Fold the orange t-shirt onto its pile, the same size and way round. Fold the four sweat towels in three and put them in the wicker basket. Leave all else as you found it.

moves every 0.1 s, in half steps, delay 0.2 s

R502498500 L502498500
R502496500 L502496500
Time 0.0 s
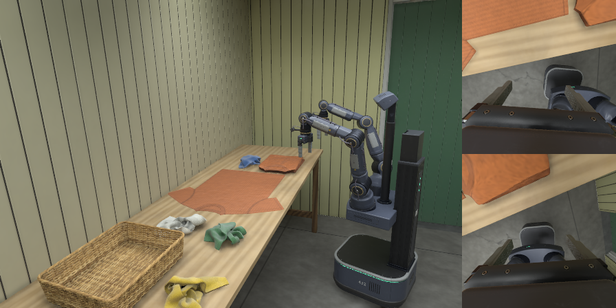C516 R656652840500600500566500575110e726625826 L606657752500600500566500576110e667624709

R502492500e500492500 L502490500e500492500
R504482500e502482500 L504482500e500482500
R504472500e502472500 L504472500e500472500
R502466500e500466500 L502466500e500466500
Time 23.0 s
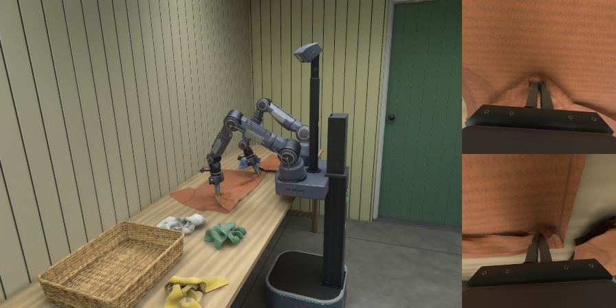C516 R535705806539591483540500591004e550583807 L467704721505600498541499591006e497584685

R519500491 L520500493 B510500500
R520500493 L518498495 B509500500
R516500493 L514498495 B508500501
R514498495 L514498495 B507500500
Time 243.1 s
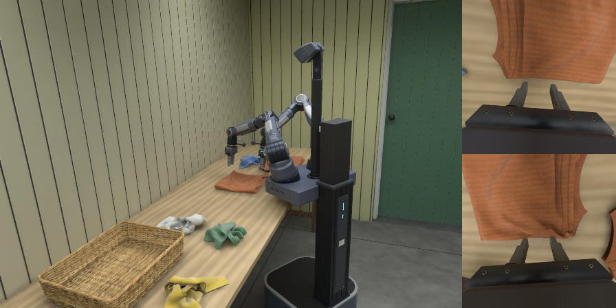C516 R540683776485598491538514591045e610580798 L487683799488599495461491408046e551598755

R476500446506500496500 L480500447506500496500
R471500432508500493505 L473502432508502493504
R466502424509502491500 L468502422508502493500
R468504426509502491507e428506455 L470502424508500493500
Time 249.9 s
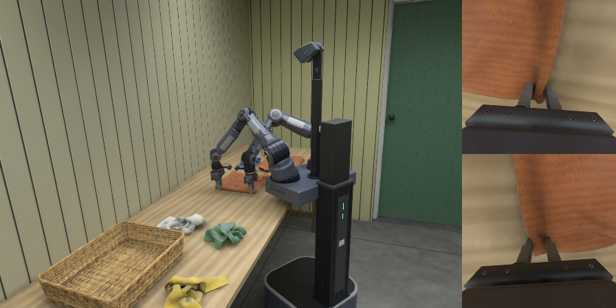C516 R519707730506599513540486591026e561597760 L468707753506599513460514409026e517589743

R509502513500502498490 L509500513500500500490
R511504517500502498493 L509500515500500500492
R509504511500500500493 L507502512500500500493
R506504506500500500494 L504502506500500500494
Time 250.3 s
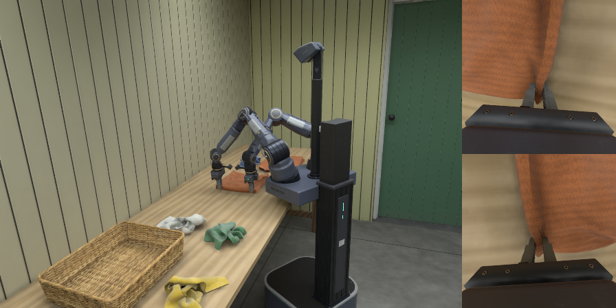C516 R520706732505599513540486591015e562596761 L469706754506599513460514409015e517589743

R506504502500500500495 L504502502500500500494
R506504502500500500495 L504502502500500502494
R504504502500500500495
R504504500500500498495
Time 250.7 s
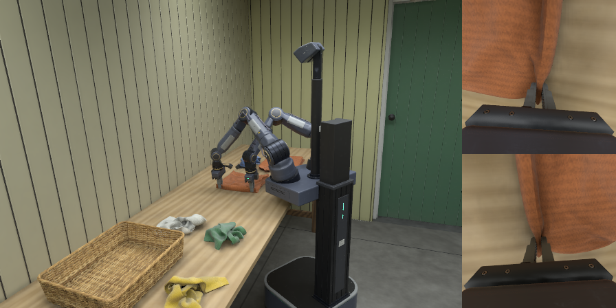C516 R520706733505599513540486591009e563595762 L470706755506599513460514409011e518589744

hold
hold
hold
L502504502500500500495
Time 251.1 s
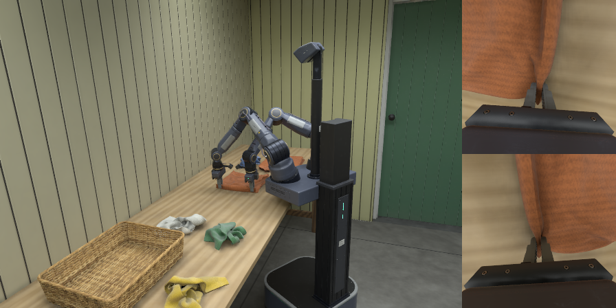C516 R520706733505599513540486591009e563595762 L470706755505599513460514409011e519589744

L502504500500500500495
L504504500
hold
hold
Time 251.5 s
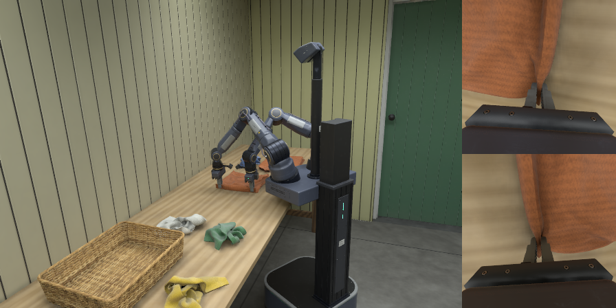C516 R520706733505599513540486591009e563595762 L469706756505599513460514409009e518589744

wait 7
R506498504498500500500 L506496502
R508488505496500502500 L508486505
R511476509494500502500 L511474509502502498500
R513466511494500502500 L511462511
R515454513494500504500 L511450511502500498500
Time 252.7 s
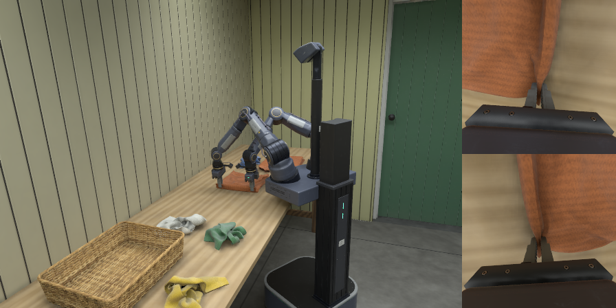C516 R520705734505599512540487591008e564594763 L470705756505599513460514409008e519588744

R517444513492502505500 L515442513504500500500
R517438513490502505500 L517436513504500500500
R517436511490500505500 L517434511504500498500
R517436509490500505500e549468536 L517432507504500498500
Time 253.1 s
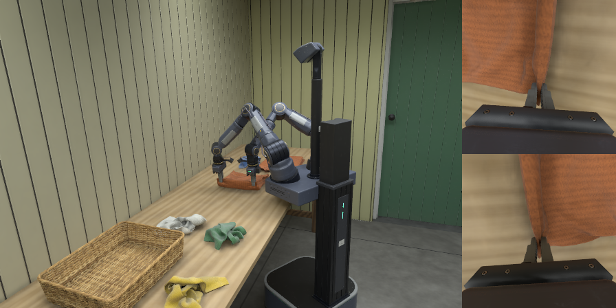C516 R523696736502600507540493591008e570587769 L472696758507599515460516410008e523582742

R516436505490500505500e547472533 L514432503504500498500
R516436499490500505500e546472527 L514432501504500498500
R514434495490500505500 L512434499504500498500
R511436491490500505500 L512436495504500498500
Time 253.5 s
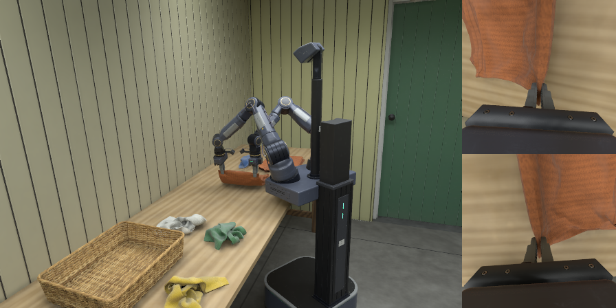C516 R526683738498600500540500591008e580580775 L475682760508598517460519410008e529574737

R511436491490500505500 L514434493504500498500
R511436489490500507500 L513434491504500498500
R513434487488500507500 L511434489504500500500
R511436485488500505500 L511436485504500498500
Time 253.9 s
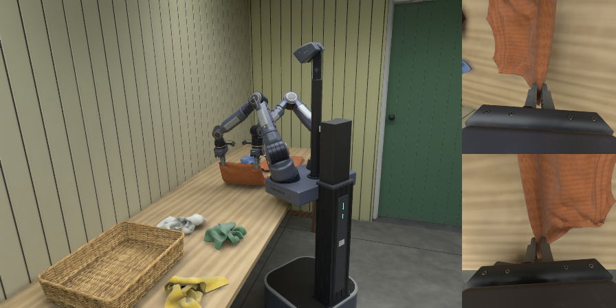C516 R528669737495600493540508591008e589574778 L477668760510597520461522411008e534566731

R511434483490500505500e537484511 L511434483504500498500
R511434481490500507500 L511434481506500498500
R512436479490500507500 L510436479
R512436477490498507500 L512436477504500498500
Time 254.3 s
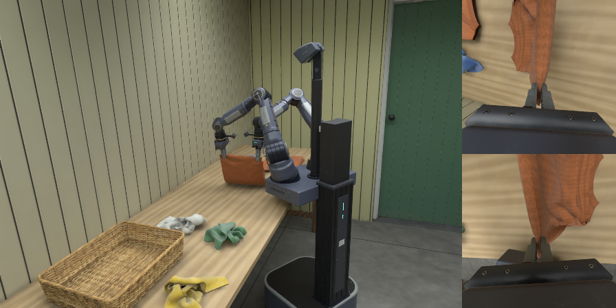C516 R530656734490599486539517590008e598569780 L479655757511597523461525411008e538559723

R510436475490498505500 L510436475504500498500
R510436473488500505500 L508436473504500498500
R510440471490500505500 L508440471504500498500
R510444473490500505500 L510446471504500498500
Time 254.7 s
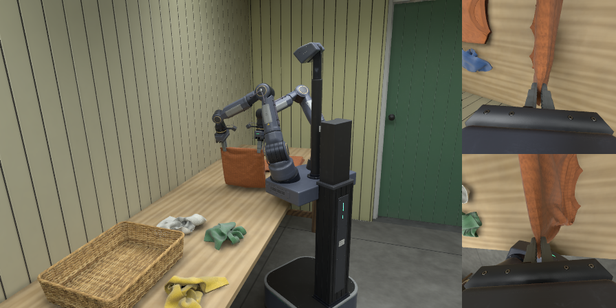C516 R532643730486597480538524589008e605565780 L481642752512596526462529412008e542553714

R508450473492500505500e518494501 L508452473504500500500
R506454475492500505500 L506456473
R506460475492500505500 L506460475502500498500
R506464477494500504500 L504464478502500498500
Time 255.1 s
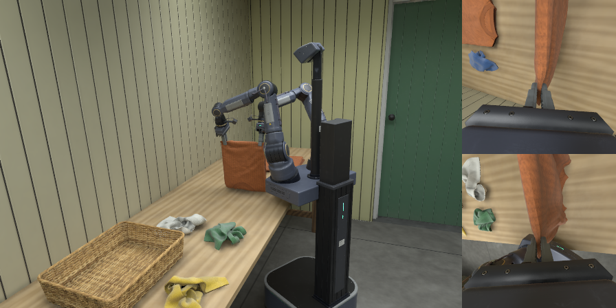C516 R533631725483595474537531588008e610562779 L482631747513595529462531413008e544549705

R507468479494500504500 L505468480
R505472482 L505472482502500500500
R505476484496498502500 L505476486e507496489
R503482486 L503482488502500500500e506498502
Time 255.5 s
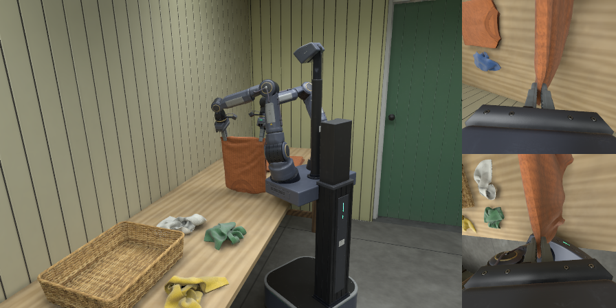C516 R534624720480593470536536586008e613560778 L483623742514595529462532413008e546547699

R503486492498500502500 L503488492e507500510
L504492496e504502506
R504496496 Le500502504
hold
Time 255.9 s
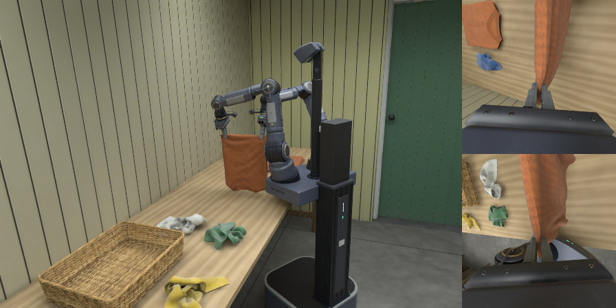C516 R534620718479592468535538586008e613559777 L483620740514594530462533414008e548546698

R502498498
hold
hold
hold
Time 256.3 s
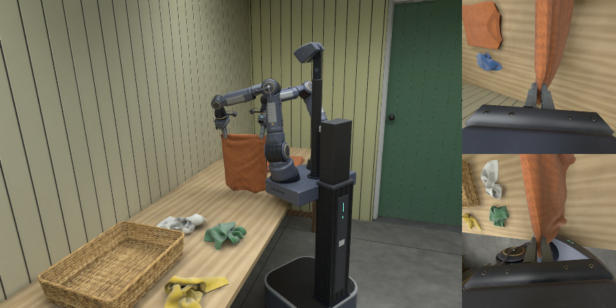C516 R535619717479592468535538586008e613559777 L483619739514594530462533414008e548546698

hold
hold
hold
hold
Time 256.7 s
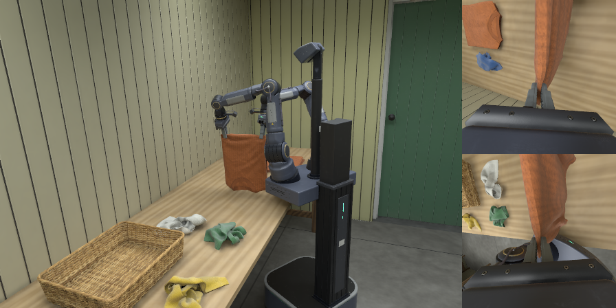C516 R535620717479592468535538586008e613559777 L483619739514594530462533414008e548546698

L502498498
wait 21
R504506506 L506506506
R509516513498500500500 L509516515498500502500
R514526523 L514526523496500504500
R516532529498500502500 L516530529494500506500
R516534531498500502500 L518532531494500504500
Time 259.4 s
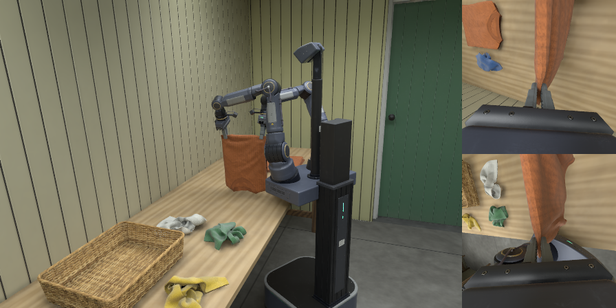C516 R535621718479592468535538586008e614560778 L484621741514594530462533413008e548547700

R516534531 L518534531496500504500
R516534531498498500500e516514525 L516534531496500506500
R516534531e516516525 L516534531494500506500
R516534531498500500500e516514523 L516532531494500504500
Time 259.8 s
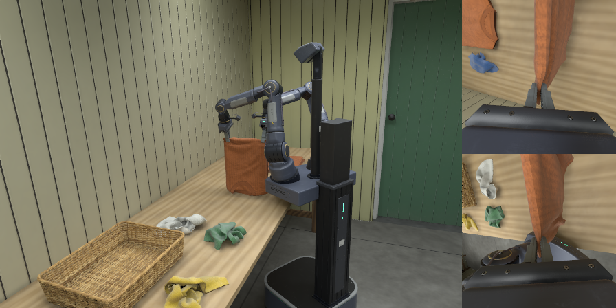C516 R538628725478592467535539585008e618561782 L487628747510596526461528412008e551549706

R514532529e515512519 L516532531494500504500
R512524523 L514524523496500504500
R509518515 L509518515
R506508506498500502500
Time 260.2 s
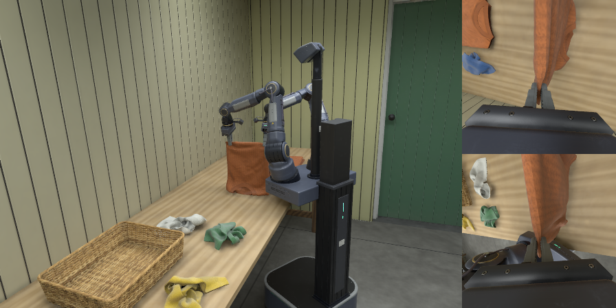C516 R541636732478591465534541585008e621564786 L490635754507597522460523411008e554552713

hold
R502498498500500500500
hold
hold
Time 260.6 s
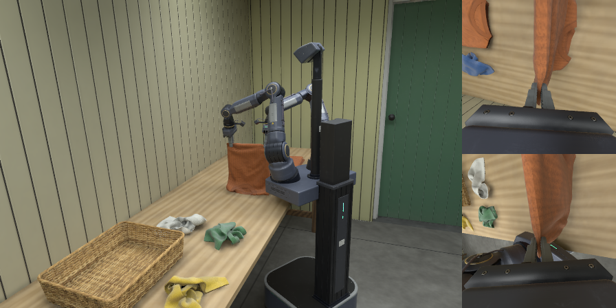C516 R542638734478591465534541584008e623565788 L491638756506598521460522411008e555553715

hold
hold
hold
hold
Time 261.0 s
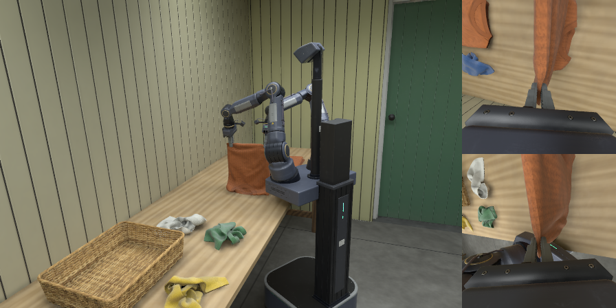C516 R542638734478591465534541585008e623565788 L491638756506598521460522411008e555553715

hold
hold
hold
hold
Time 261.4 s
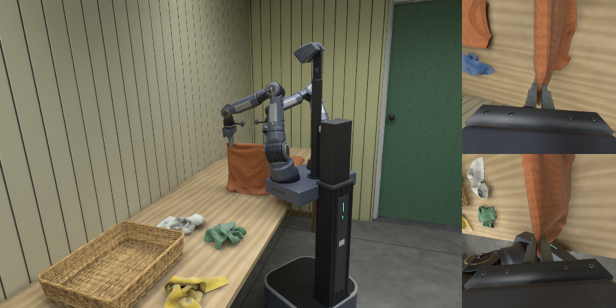C516 R542638734478591465534541585008e623565788 L491638756506598521460522411008e555553715

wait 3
B501497500
B504491500
B508481500
L504498504498500502500 B511471500
B515461500
B518454500
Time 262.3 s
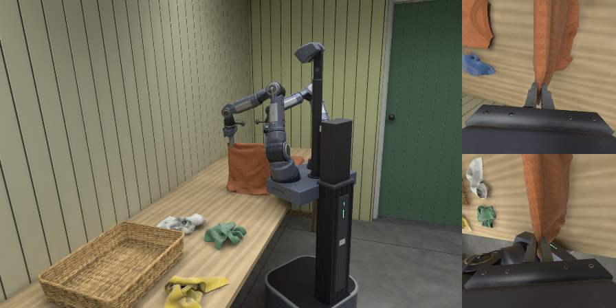C516 R543638736478591465534541585008e625565791 L493638759506597522460522411008e557553718

B521447500
B523441501
B525438501
L504498500 B525436500
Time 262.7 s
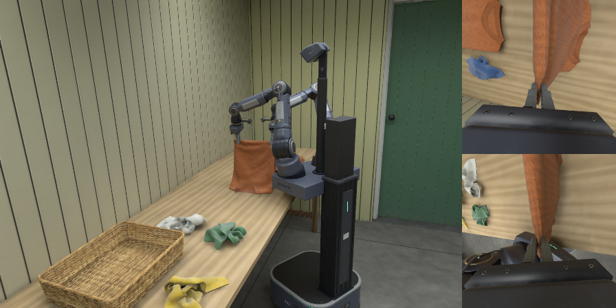C516 R555638753478591465534541585008e636565807 L504638775505598521460521411008e569553735

B526434500
B526435500
B526435500
B524439500
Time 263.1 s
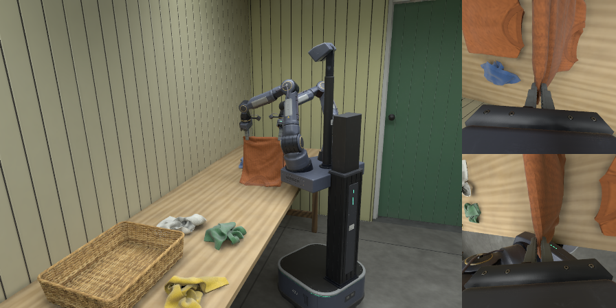C516 R571638777478591465534541585008e652565831 L520638799505598520460521411008e585553758

B522444500
B520450500
B516458500
B513466501
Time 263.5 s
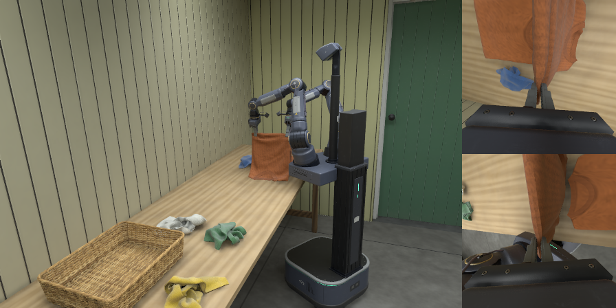C516 R587638800478591465534541585008e667565853 L536638822505598520460521411008e601553781

B510476500
B506485500
hold
hold
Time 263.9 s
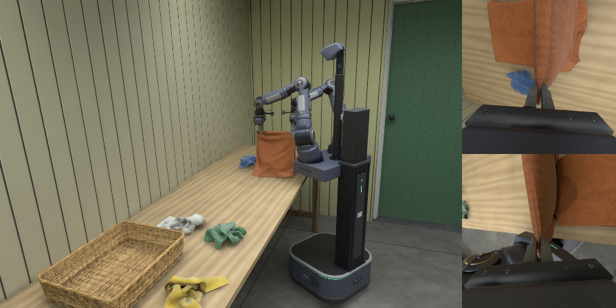C516 R596638813478591465534541585008e676565866 L545638835505598520460521411008e609553794

hold
hold
hold
hold
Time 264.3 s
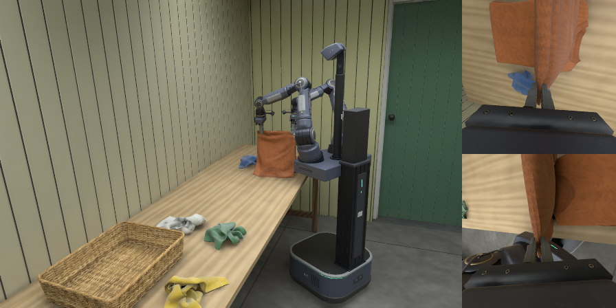C516 R596638813478591465534541585008e677565868 L545638836505598521460521411008e610553795

hold
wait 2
R504502504 L504502504
R505506508 L505506508498500502500
R507508514498500502500 L507508514496500502500
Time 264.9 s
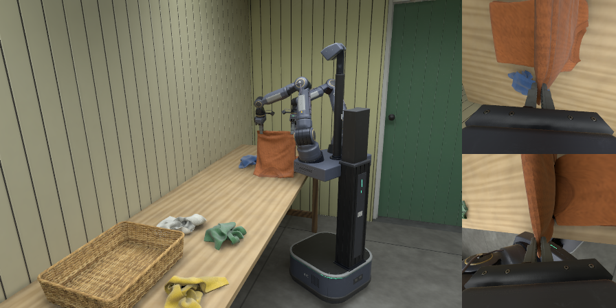C516 R596638814478591465534541585008e677565868 L545638836505598521460521411008e610553795

R509512519 L509512519496500504500
R512516525498500502500 L512516525494500504500
R514518529498500502500 L514518529494500504500
R514522533498500502500 L514522533492498507500
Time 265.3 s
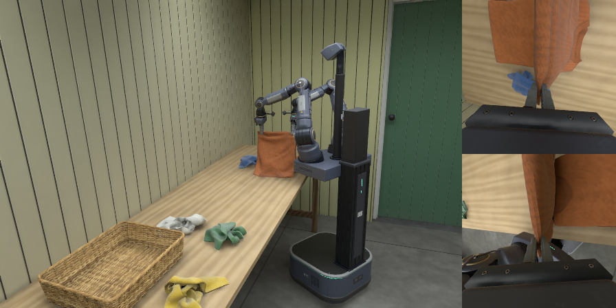C516 R597640817477591464534542584008e679565869 L546640839504598519460518410008e612555798

R515524535496500502500 L517526535492498507500
R517526535496500502500 L517526537492500507500
R517528535498500502500 L515526537492500507500
R517528535498500504500 L515526535492500507500
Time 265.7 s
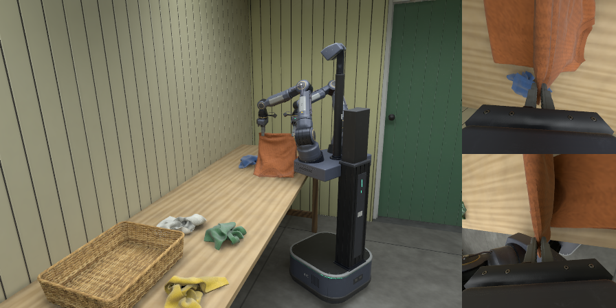C516 R600645824476590463533544584008e684568872 L549645846499599513460512409008e616560805

R515526535 L517528535492498507500
R517528535496498502500 L517528535492498507500
R514528533496498502500 L514528533492500507500
R514528533e522530524 L514530533492500507500
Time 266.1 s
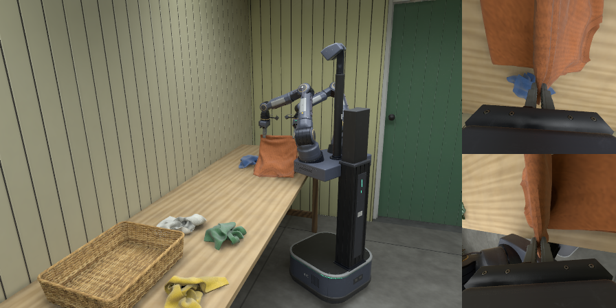C516 R603651832474588461532546583008e689571876 L553651854495600507460505409008e620566812

R514530533498500504500e522528522 L515530535492500507500
R514530531e521526518 L514528533492500507500
R514530533498500502500 L514530533492500507500
R514530533498500502500 L514532531490498507500
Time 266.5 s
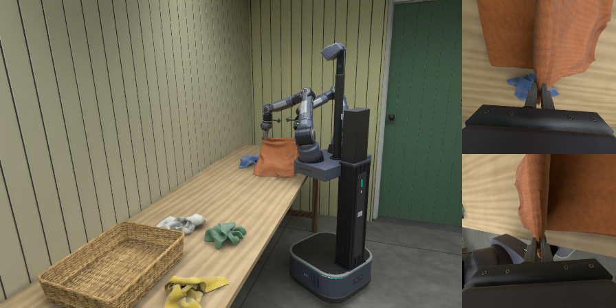C516 R606657839473587459530548582008e693577880 L556657861490600501460497408008e623574819

R514530533498500502500 L514530531490498507500
R516532531 L514532531490498507500
R516532531500500502500 L514532531490498507500
R514532529 L512532531490498507500
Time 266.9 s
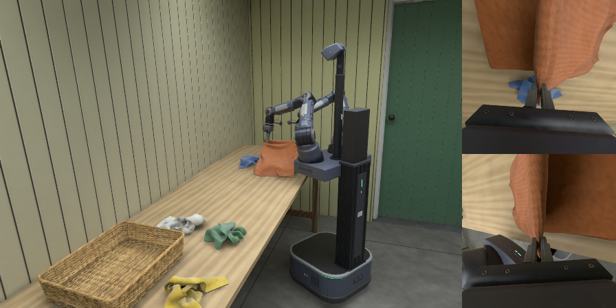C516 R609663846471586458530550581008e697582884 L559664868486599495461489408008e626582825

R514534531500500502500 L512532529492498507500
R512534529 L512532529492498507500
R512534529 L514532529490500507500
R514534529500500502500 L514534529491500509500
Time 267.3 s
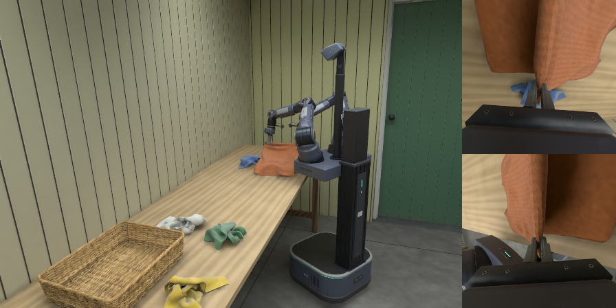C516 R613671853470586457529551581008e700587886 L562671875481597488463481409008e627592830

R514534529498500502500 L512534527490498507500
R514536529 L512536529490498507500
R512536527 L512536529490498507500
R512534525500500502500 L512534523492498507500
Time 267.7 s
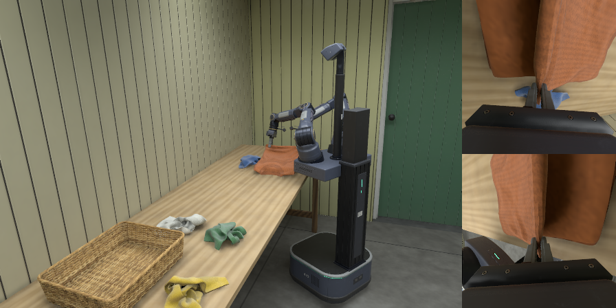C516 R615678859469585457528551581008e703592889 L565678882476595481465473410008e626602834

R512530523e513534511 L509530519492498505500
R509528519 L509526519494500504500
R507522516 L507524518494500504500
R507518514 L507520514496500504500
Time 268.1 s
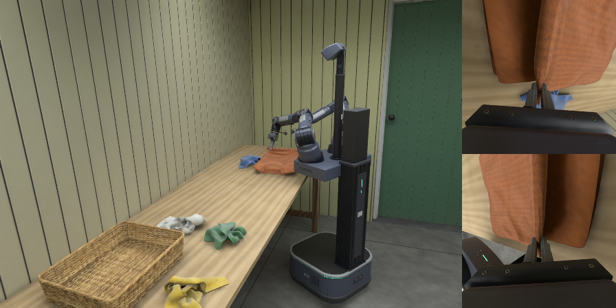C516 R618686865469584456528552581008e705599891 L567686888472592474468465412008e623612838

R507516512500500502500 L505516510496498502500
R505512508 L504510506498500502500
R502508504 L502508504498500502500
hold
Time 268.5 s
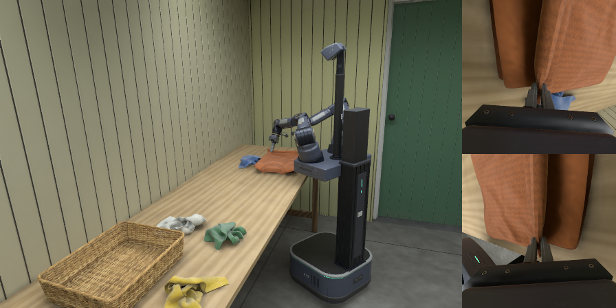C516 R620690869468584456528552581008e707602892 L569690891470591470469461413008e620619839

R500500500
hold
hold
hold
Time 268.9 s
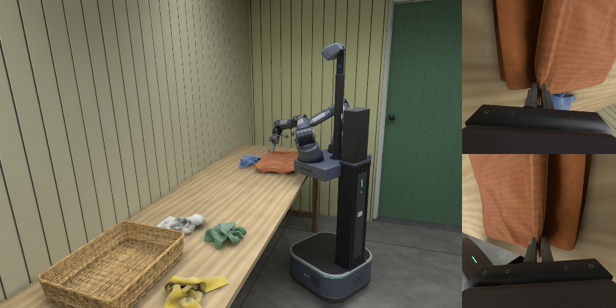C516 R620691870468584456527552581008e707603892 L569691892469590470470460413008e619621840

hold
R498498496 L498498496
R498498494 L496498494
hold
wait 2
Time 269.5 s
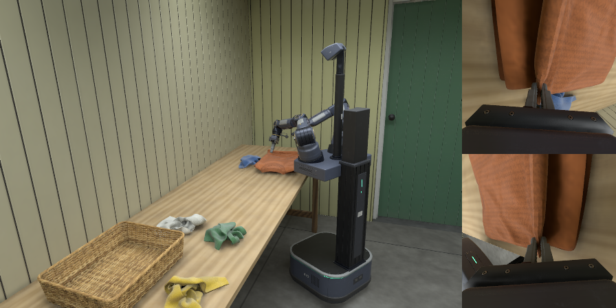C516 R620691869468584456527552581008e707603892 L569691892469590470470460413008e619621840

R502500504 L502502504
R505504512498500502500 L507504510502500502500
R507506518 L507506516506500502500
R509506517498498502500 L509504517508500501500
R509506517498498502500 L509504517508502501500
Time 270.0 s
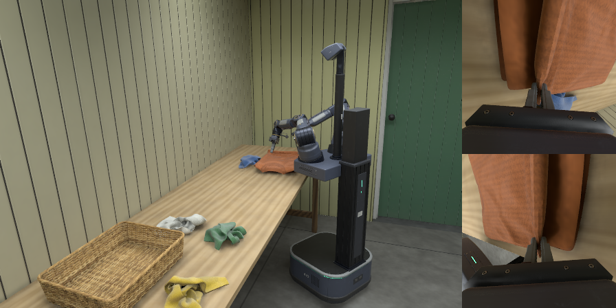C516 R620692871467584456527553580008e707604892 L569692893469590470470460413008e618622840

R509506517 L509506517506502502500
R507504516498500502500 L509506515506500502500
R505502512 L507504510
R502502506 L504502506504500500500
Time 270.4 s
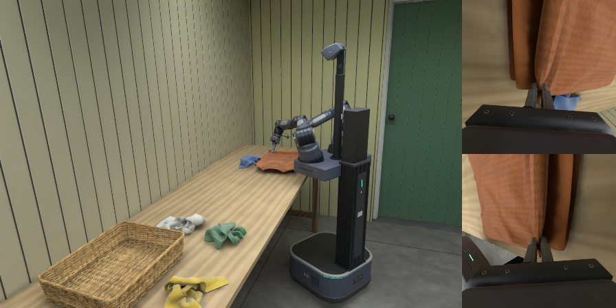C516 R622693875467582454526555580008e710607893 L571693897467591475469464412008e618623840

hold
hold
hold
hold
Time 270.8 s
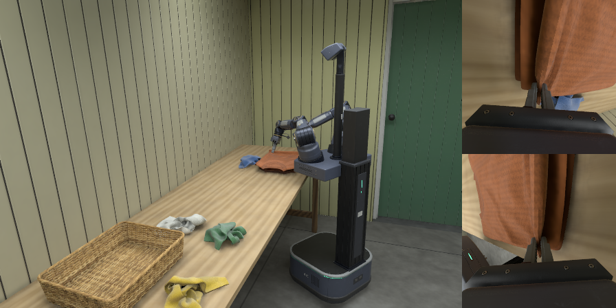C516 R623694877466582454525555579008e711609893 L572694899467591476470466411008e617624840

hold
R500498500502500500505 L500500500502500500505
R502498502502500500510 L502500500502502500510
R502498502504500498504 L502498502504502498503
R502498504504502498511 L502498504506502498508
R502496504504502498500 L500496504506500498500
R502496504504502498509 L502496504504500498508
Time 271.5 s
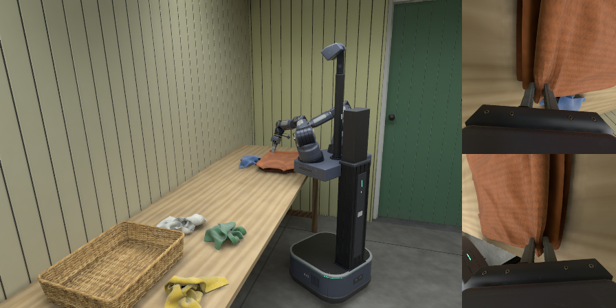C516 R623694877467583455526554580018e711608893 L573694900468592478469468411018e618624840

R502496502504500498500 L502496504504502498500
R502496504504500500522 L502496502506502498508
R502496504506500500500 L502496502
R502496504506502498500 L502496502506502500500
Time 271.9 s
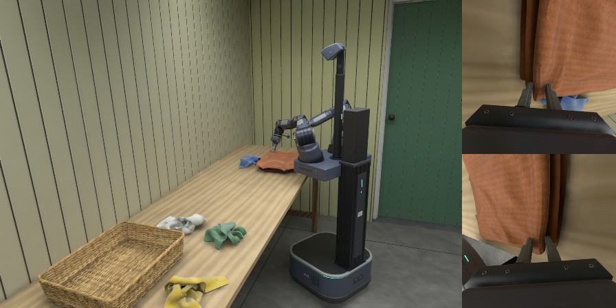C516 R624693879467584457527552581033e710606892 L573694901469593481467471410032e618622840

R502498504 L502496506506502498500
R504498506506500498500 L505496508506502498500
R505498510508500497500 L505498510506500496500
R505496512510502495500 L507498512508502495500
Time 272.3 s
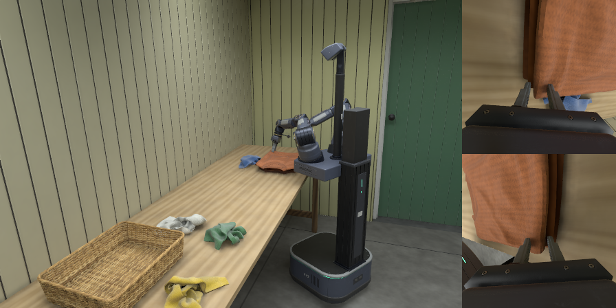C516 R624693880468586460528549583034e710604892 L574693902470594485466475409034e620621840

R505496514508502495500 L507496512510502495500
R507496514510502495500 L507494512510502495500
R507496512510502495500e496488496 L507494512510502495500
R505494510510502495500e496488496 L505494510510502495500
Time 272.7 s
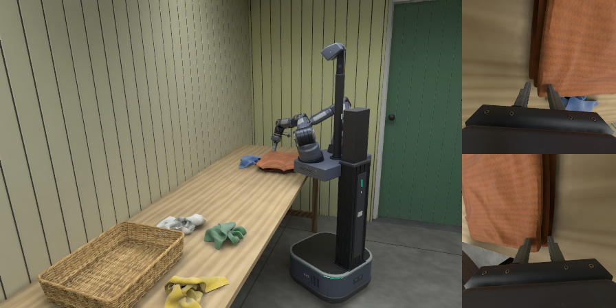C516 R625693883470589466530543585034e709601891 L575693905473596490464481409034e619620840

R505492510510500495500 L505492508510502495500
R505492508510500495500 L503492508510502495500
R502490506510502493500 L502492506510502495500
R502490504508502493500 L502492504508502495500
